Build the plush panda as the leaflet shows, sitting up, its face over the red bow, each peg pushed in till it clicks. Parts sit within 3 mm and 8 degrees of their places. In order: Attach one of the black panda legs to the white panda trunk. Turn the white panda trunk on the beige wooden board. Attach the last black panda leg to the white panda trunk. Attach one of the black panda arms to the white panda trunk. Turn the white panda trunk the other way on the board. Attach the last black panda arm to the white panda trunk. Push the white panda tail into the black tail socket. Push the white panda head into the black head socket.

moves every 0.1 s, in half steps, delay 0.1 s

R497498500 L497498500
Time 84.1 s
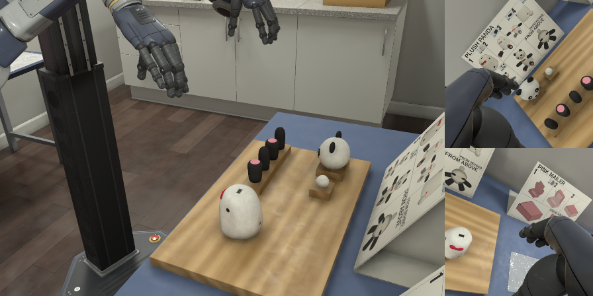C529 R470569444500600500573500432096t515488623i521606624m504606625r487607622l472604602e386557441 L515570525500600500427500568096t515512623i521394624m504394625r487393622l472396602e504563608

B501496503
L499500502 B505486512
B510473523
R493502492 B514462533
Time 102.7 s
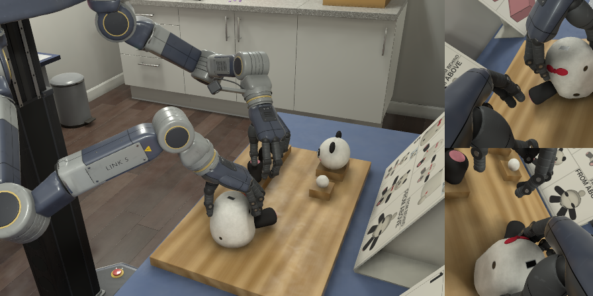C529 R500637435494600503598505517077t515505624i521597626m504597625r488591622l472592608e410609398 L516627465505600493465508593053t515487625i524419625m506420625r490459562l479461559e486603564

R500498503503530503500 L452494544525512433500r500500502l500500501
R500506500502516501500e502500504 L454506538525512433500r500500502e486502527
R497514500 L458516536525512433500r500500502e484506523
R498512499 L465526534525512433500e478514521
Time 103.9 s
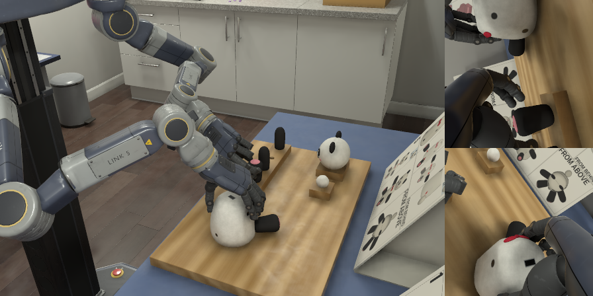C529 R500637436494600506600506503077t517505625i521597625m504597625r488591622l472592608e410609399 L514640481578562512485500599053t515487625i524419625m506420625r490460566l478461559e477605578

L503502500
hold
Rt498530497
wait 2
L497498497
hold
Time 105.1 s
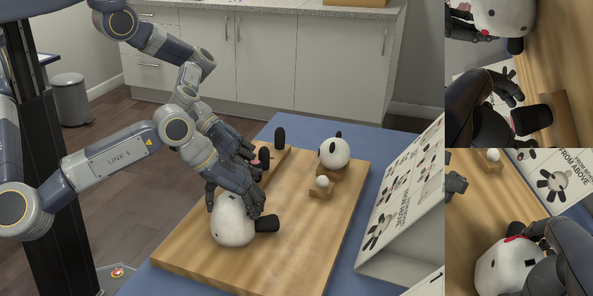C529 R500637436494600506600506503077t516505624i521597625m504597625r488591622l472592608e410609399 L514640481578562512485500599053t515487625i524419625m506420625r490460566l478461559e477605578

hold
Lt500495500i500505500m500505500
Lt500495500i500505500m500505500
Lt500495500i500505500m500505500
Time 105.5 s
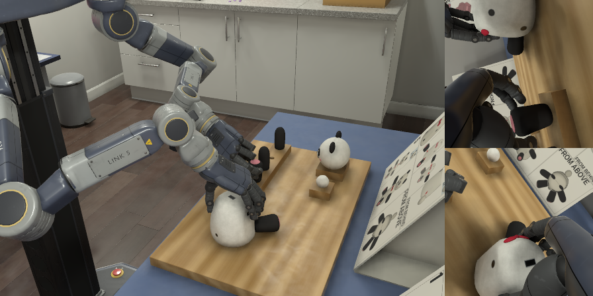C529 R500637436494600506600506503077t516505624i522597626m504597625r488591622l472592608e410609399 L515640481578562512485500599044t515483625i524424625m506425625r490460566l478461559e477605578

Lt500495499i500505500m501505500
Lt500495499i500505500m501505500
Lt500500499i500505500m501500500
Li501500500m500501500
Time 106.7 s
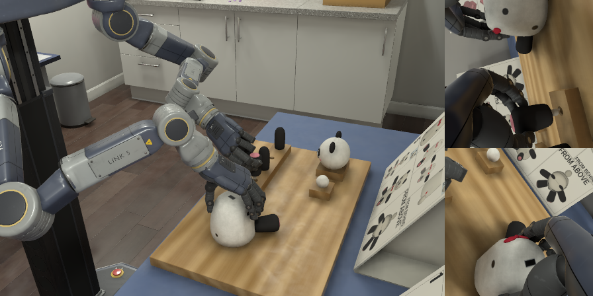C529 R500637436494600506600506503077t516505624i522597626m504597625r488591622l472592608e410609399 L514633480573567512480504598030t515476624i524432625m507431625r490460560l479460555e478606576

L497496485456464549500t503472491r500499497l500499498e471538485
L498506486454464551500e467538487
L498512486454464551500
L497516488456464549500r499499499l500499498
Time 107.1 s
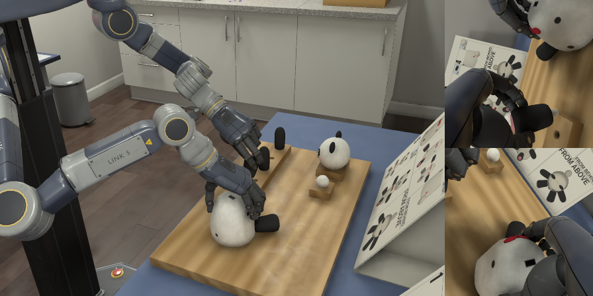C529 R500637436494600506600506503077t515505624i522597626m504597625r488591622l472592608e410609399 L513634477545589503453521586030t515476624i524432625m507431625r491459558l479459553e473612574

L497520488456464549500
L497526488454464551500
L496530486456464549500r500499499e443538482
L495534483456464549500
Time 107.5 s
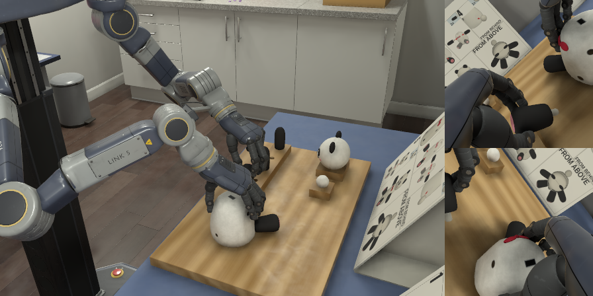C529 R500637436494600506600506503077t515505624i522597626m504597625r488591622l472592608e410609399 L511639473506596474421521557030t515476624i524432625m507431625r490458557l478458551e458624569

L494538475457466547500
L495538471463470542500
L498532470472478532500
L499520476483486517500
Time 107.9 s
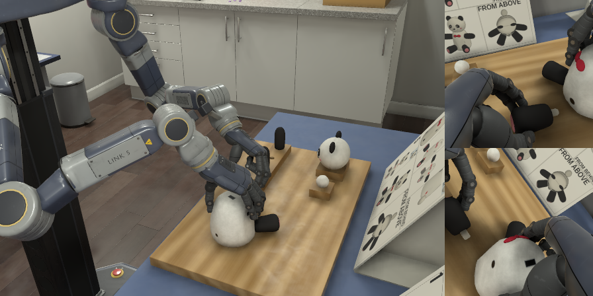C529 R500637436494600506600506503077t515505624i522597626m504597625r488591622l472592608e410609399 L509647466485582445405504532030t515476624i524432625m507431625r490458556l478458551e447630563

L499508489494494508500
hold
hold
hold
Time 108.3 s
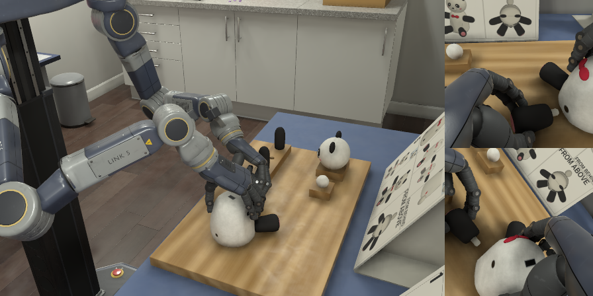C529 R500637436494600506600506503077t515505624i522597626m504597625r488591622l472592608e410609399 L509649464482578440404500528030t515476624i524432625m507431625r490458556l478458551e446631562

hold
L495498493501496498500
L491498485503494497500
L491500483
L495502483
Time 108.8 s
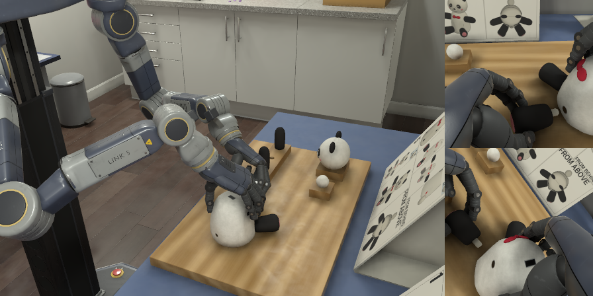C529 R500637436494600506600506503077t515505624i522597626m504597625r488591622l472592608e410609399 L509648462485579441403501525030t515476624i524432625m507431625r490458556l478458551e446632560

L497504485
L497504488
L497502488
L494498485
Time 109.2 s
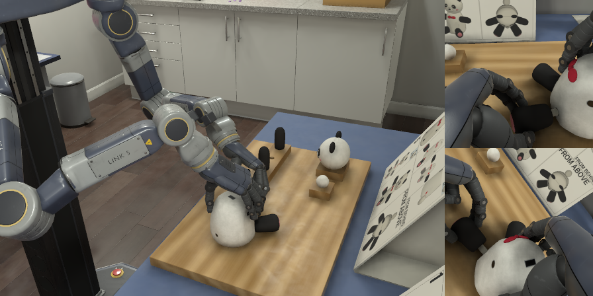C529 R500637436494600506600506503077t515505624i522597626m504597625r488591622l472592608e410609399 L508649459485579441403501525030t515476624i524432625m507431625r490458556l478458551e448631559

L494498482500498500500
L494500482
L494500482
Rt500530497i498484501 L491498480
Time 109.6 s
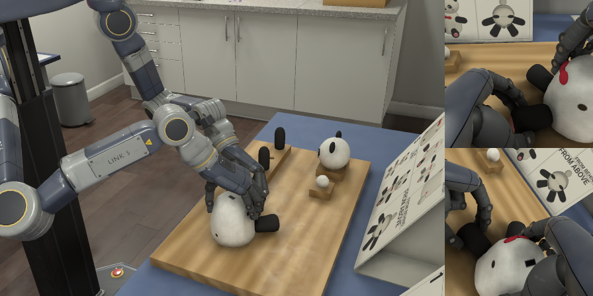C529 R500637436494600506600506503077t515505624i522597626m504597625r488591622l472592608e410609399 L507649456486579441403501524030t514476624i524432625m507431625r490458556l478458551e449631557

L492498481
L493500484e517494501
Le513496503
L492500494
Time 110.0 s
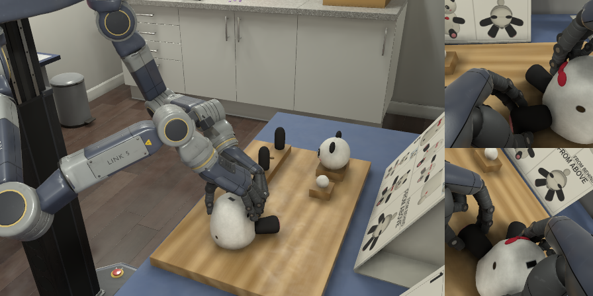C529 R500637435494600505600506502077t513504624i520596626m503597625r488591622l472592608e410609399 L507649454486580441403500524030t513476624i523433625m506431625r490458556l478458551e451630557

Rt503531497i500485501 L494498501
L498498509
L500498513
L502498514
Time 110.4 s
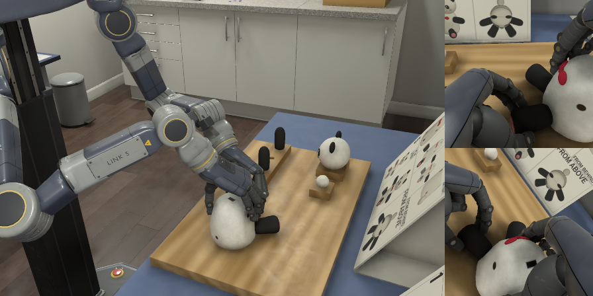C529 R500637435494600505600506502077t513504624i521597625m504597625r488591622l472592608e410609399 L507649455485579441403501525030t515476624i524432625m507431625r490458556l478458551e450631558

hold
Rt504530497
hold
hold
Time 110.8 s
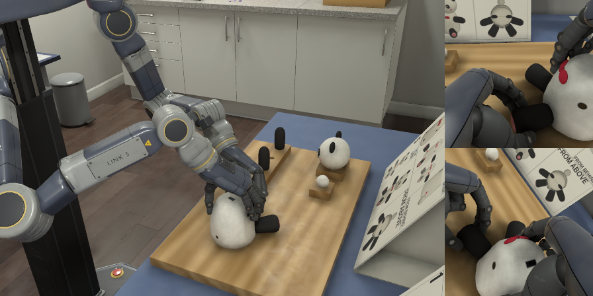C529 R500637435494600505600506503077t514504624i522597625m504597625r488591622l472592608e410609399 L507649455485579441403501525030t516477624i524432625m507432625r490458556l478458551e449631558

Lt502478494i499510498m499510497r500499500
Lt501492498i499503499m500504499r500499500
Lt500501500i500499500m500499500r500501500
Rt505531497i498485502 L502492510503500500500t500502500i500498500m500498500r500501500
L505476519505504497500t500503500i500497500m500497500
L508460532509508492500t500504500i500496500m500496500
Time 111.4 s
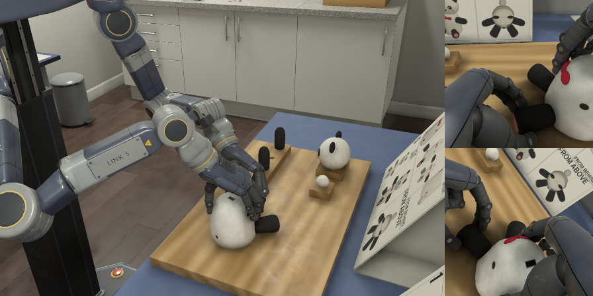C529 R500637435494600505600506503077t515504624i521597626m504597625r488591622l472592608e410609399 L508647458486580442403502526035t516479625i524430625m507429626r490458556l478458551e450630559

L511444544520516485500t499507500i500492500m500492500r500500503l500501503
R497508503500502500500 L512432553529524477500t499505500r500501504
R499500504500514500500 L512432553535528472500r500502507l501502506
R499492504502530501500 L510440552541532468500r500501505l500501503e580440538
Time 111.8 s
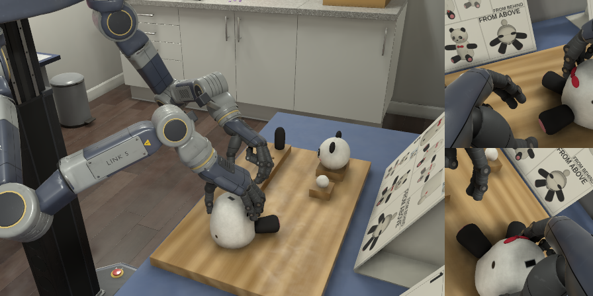C529 R500637435495600505600505501077t515504625i521597626m504597625r488591622l472592608e410609399 L510636467491590457408509539049t515485625i524422625m507422626r490459560l478459553e458626564

R499492504502550501500 L510448549543534465500r500500504e574434536
R499494504502564501500t501529497i498484501 L507458546543534465500r500500502l500500502e561438533
R497496503500570500500 L502470542544536464500r500500502e549442529
R499498502500570500500 L500484541546536462500e540446527
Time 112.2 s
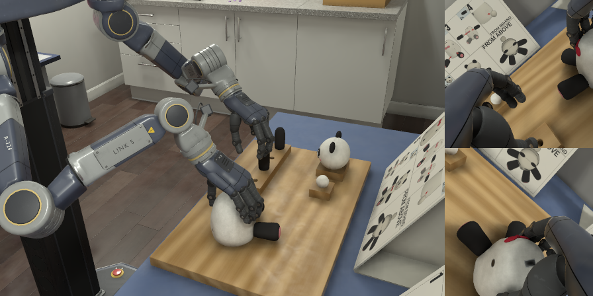C529 R501636436496600509592507462077t517505625i521598626m504597625r488591622l472592608e413611403 L513626479509599489425515565050t515486625i524422625m507421626r490460565l478460557e473613571

R499498502500558500500 L501496537546536462500l500500502
R500498500500540500500t499529497m501487500 L501506531544536464500
R500506500500522500500 L502516530540534466500l501500501
R497514500 L506528531537528470500
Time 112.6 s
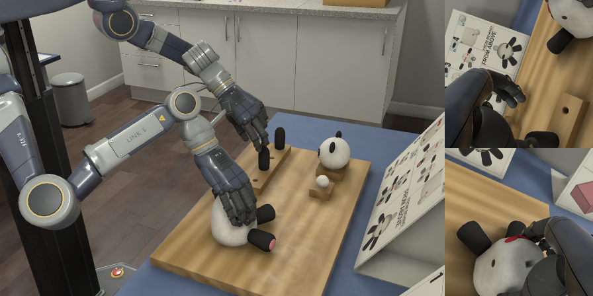C529 R501637436500600510571507430077t516505625i521598625m504597625r488591622l472592608e420611409 L515626488538591515450507586050t515486625i524422625m507421626r490460566l478460559e480603577

R494512501 L512538523522518482500e495486522
L517542514e486500517
R496510499 L518538507e486508512
L516532505
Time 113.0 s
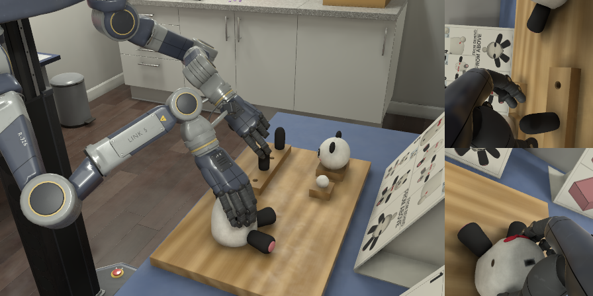C529 R501637437501600509570506429077t517505625i521598625m504597625r488591622l472592608e420612410 L519634493550584522460500591050t515486625i524422625m507421626r490460566l479460559e478600582

Rt498529497i500483502 L513526506
L509518505
L503510503
L500502500
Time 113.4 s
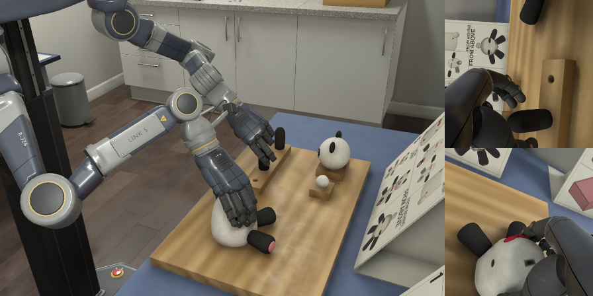C529 R501637437501600509570506429077t517505625i522598626m504597625r488591622l472592608e420612410 L522639494550584522460500592050t515486625i524422625m507421626r490460566l479460559e476602584

hold
hold
Lt500495500i500504500m500505500
Rt497529496 Li500505500m500506500
Lt500495500i500505500m500506500
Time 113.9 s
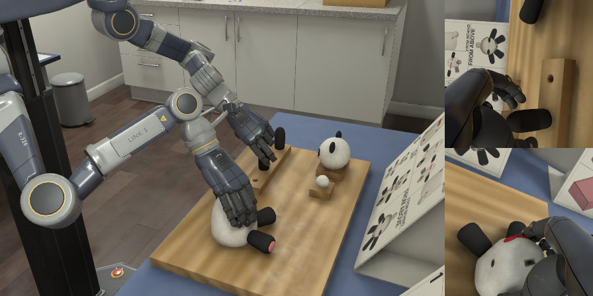C529 R501637437501600509570506429077t517505625i522598626m504597625r488591622l472592608e420612410 L522639494550584522460500591045t515483625i524424625m507424626r490460566l479460559e476602584

Lt500496500i500505500m500506500
Lt500496500i500505500m500506500
Lt500496500i500505500m500506500
Lt500495500i500505500m500506500
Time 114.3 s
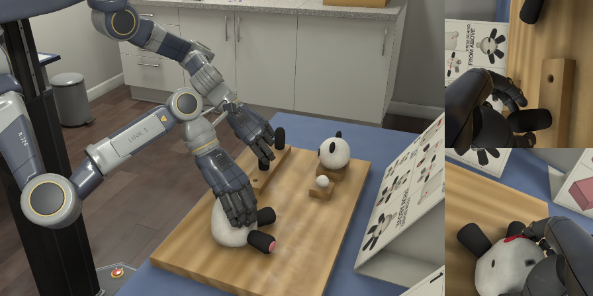C529 R502637437501600510570506429077t516505624i522598626m504597625r488591622l472592608e420612410 L522639494550584522460500591031t515478625i524431625m507432626r490460566l479460559e476602584

Lt500495500i500505500m500506500
Lt500495500i500505500m500506500
Lt499500500i500505500m500501499
Li500503500
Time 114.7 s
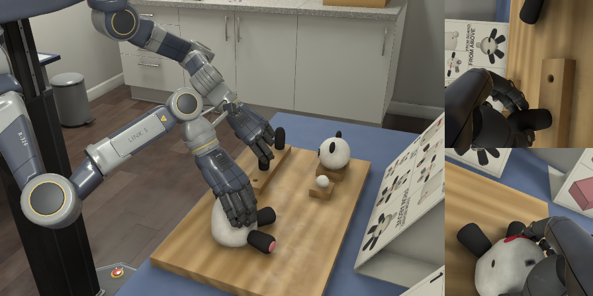C529 R502637437501600510570506429077t516505624i522598626m504597625r488591622l472592608e420612410 L522639494550584522460500591024t516475625i524436626m507437626r490460566l479460559e476602584

Lt501487497i499504499m499507497r500500499l500500499
Lt502476493i498507497m499511496r500500497l500500497
Li498508497m499511496
L498496499i498510497r500500497l501500498
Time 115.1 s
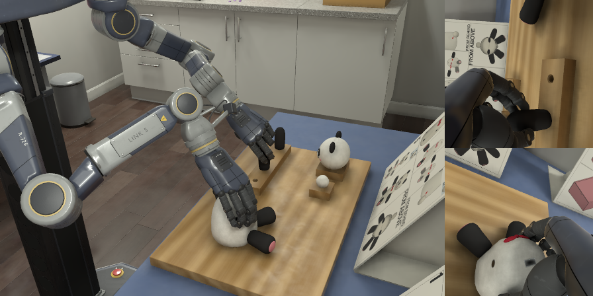C529 R502637437501600510570506429077t516505624i522598626m504597625r488591622l472592608e420612410 L522639494550584522460500591021t515473624i524437625m506438625r490460563l479460557e476602584

L498476499m500512496r500500497l501500498
L498458496497498503500l500500498
L494452485483490517500r500500497l500500498
L493458474467482532500
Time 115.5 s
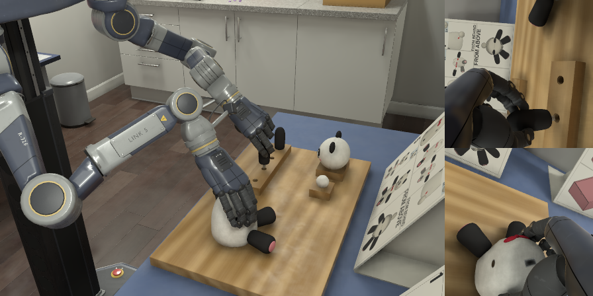C529 R502637437501600509570506429077t516505624i522598626m504597625r488591622l472592608e420612410 L521632492544588519456503590021t515473624i523437625m507438626r491460560l479460554e478600583

L492470468457476540500r500499497l500499498e494518488
L491484467455474543500e486528489
L490490464452474544500e478536485
L490494464452474544500r499499499l500499498
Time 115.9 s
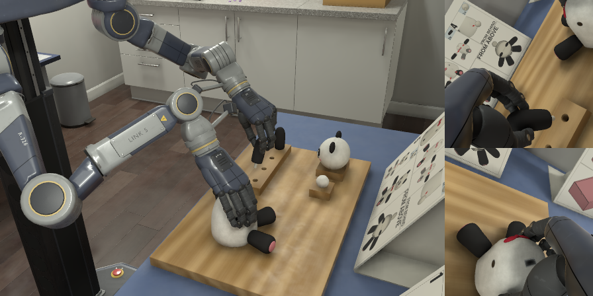C529 R502637437501600510570506429077t516505624i522598626m504597625r488591622l472592608e420612410 L519628485516599496440513579021t515473624i523437625m507438626r491459557l479459553e476604581

L490498464454476545500
L489502463454476545500
L488506460453474542500r500499499
L487512459453474542500e450550473
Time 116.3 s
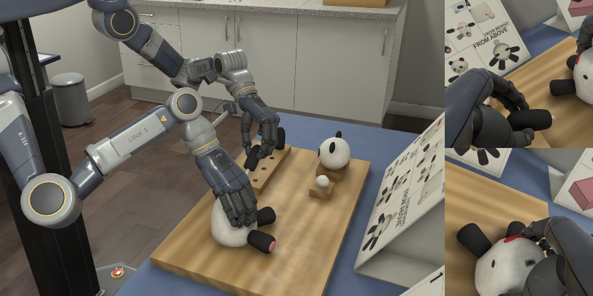C529 R502637437501600510570506429077t515505624i522598626m504597625r488591622l472592608e420612410 L516628476487591462422514561021t515473624i523437625m507438626r490458557l478458551e469614576

L487520456455476543500e448546469
L489524453457476540500e448544463
L491526457467480532500
L492524468478488521500
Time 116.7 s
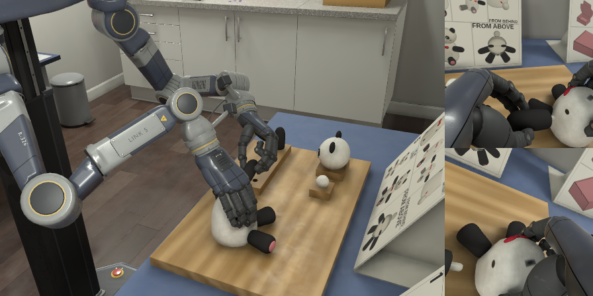C529 R502637437501600510570506429077t515505624i522598626m504597625r488591622l472592608e420612410 L513632465471566431409504542021t515473624i523437625m507438626r490458556l478458551e458624569

L495514483488494511500
L499504494
hold
hold
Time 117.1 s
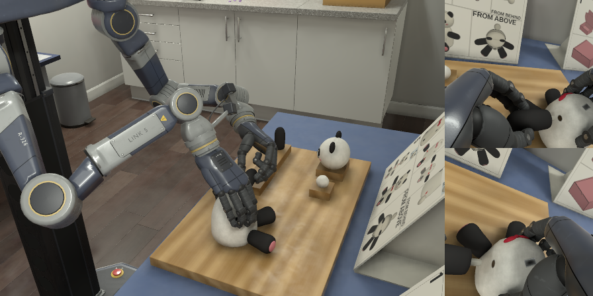C529 R502637437501600510570506429077t515505624i522597626m504597625r488591622l472592608e420612410 L513634462469559425407500538021t515473624i523437625m507438626r490458556l478458551e453627566

L493500492507498495500
L490498484511496493500
L489500481508498496500
L493504484
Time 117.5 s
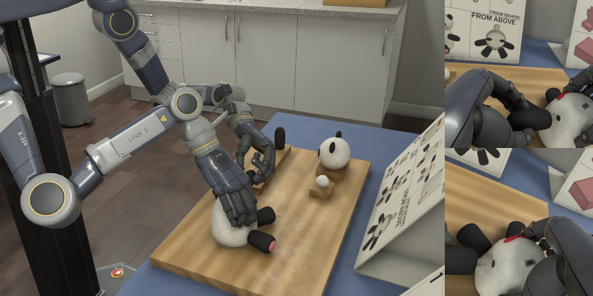C529 R502637437501600510570506429077t515505624i522598626m504597625r488591622l472592608e420612410 L512634460472563427407501536021t515473624i523437625m507438626r490458556l478458551e454627565

L496504486
L496504486
L493502487
L493500487
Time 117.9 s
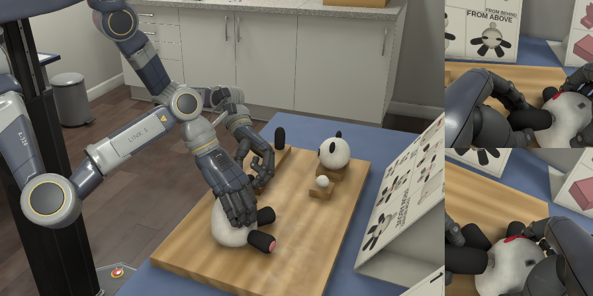C529 R502637437501600510570506429077t515505624i522597626m504597625r488591622l472592608e420612410 L511635456472564428407500536021t515473624i523437625m507438626r490458556l478458551e455627563

L493500484
Ri498484501m502487500 L491502483
L491502483
L488502480t502478493r500499500
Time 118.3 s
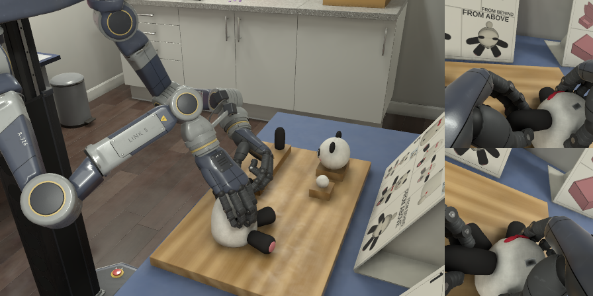C529 R501637436500600510569507428077t515505624i521598625m504598625r488591622l472592608e420611410 L510635454473564428407501536020t515473624i523437625m507438626r490458556l478458551e456628562

L488502483t503475492i499511496m499513494
L488504483t504472490i498513495m499515493
Lt504471490
L487506487
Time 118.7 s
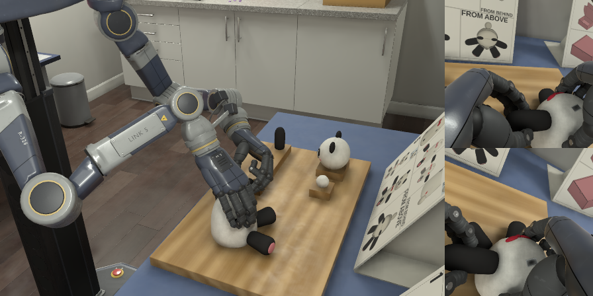C529 R501637436500600510569507428077t515506624i520598625m504598625r488591622l472592608e420611410 L510635453473564428407501536020t514473624i524438625m507438626r490457556l478458551e457627561

L491504495e500500503
L493504502e499498507
L496502505
L498500506
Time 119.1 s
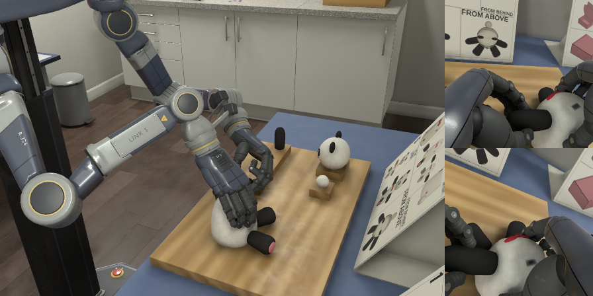C529 R501637436500600510569507428077t515506624i521598625m504598625r488591622l472592608e420611410 L510635454472563428407500536020t515473624i523438625m507438626r490457556l478458551e457627562

L499500504
hold
L500498503
hold
Lt502477493i499510497m498511495
L500498500t501492498i500503499m499504498
Lt500501500i500499500m501499500
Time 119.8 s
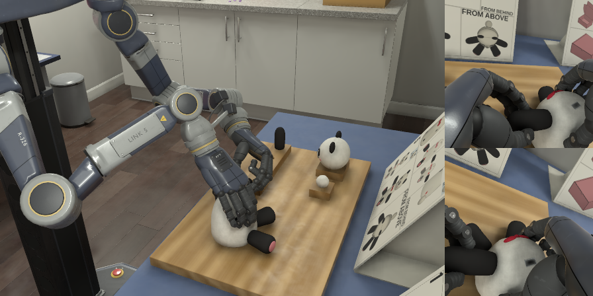C529 R501637437501600510570507429077t515505624i522598625m505598625r488591622l472592608e420611410 L510635454472563428407500537021t515473625i524438625m506438626r490457556l478458551e456627562

Rt500529497m501486500 Lt500502500i499498500m501498500
L499494504501500498500t500503500i499497500m501497500
L503482518505502497500t500503500i500496500m500496500
L512470536511504493500t500510499i500488500m500485499r500502503l500501504
